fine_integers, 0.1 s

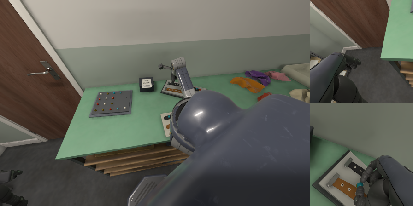R 398 -645 107, 0 1 -100, 47 -88 -1, 2, tips 18 34 106, 18 57 108, 7 45 63, -10 43 56, -22 41 51. L 441 219 150, 0 0 -100, -100 0 0, 96, tips 15 12 123, 21 -106 124, 4 -106 125, -13 -107 122, -28 -104 102. Base. Head -50 48. Camera 83 -61 598, 43 -51 -75, -76 -65 0
39774,-64514,10685,-30399,-7635,4,181,1783,3418,10617,1841,5723,10785,654,4475,6267,-993,4297,5595,-2158,4130,5106,44142,21934,14992,22204,-22209,-22,9600,1504,1199,12308,2110,-10567,12423,401,-10620,12530,-1255,-10690,12154,-2815,-10437,10222,0,0,0,-8672,8412

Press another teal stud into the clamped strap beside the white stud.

37217,-68950,10683,-30707,-6600,109,0,1850,4041,10291,1945,5053,10436,656,4479,6260,-1024,4236,5611,-2110,4107,5161,44149,21941,14981,22207,-22209,-41,9600,1504,1199,12308,2111,-10567,12423,401,-10621,12530,-1255,-10690,12154,-2815,-10437,10222,10,-19,2,-8652,8412
